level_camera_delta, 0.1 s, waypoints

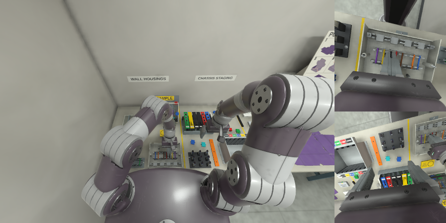R 237 591 304, 0 100 0, -100 0 0, 94. L 14 796 276, 1 91 -42, -100 -1 -2, 3. Base. Head 0 52. Camera 846, 0 78 62, 100 0 0

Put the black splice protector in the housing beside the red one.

R500500500500500500500 L501505498500500500497 B500500501 E502500
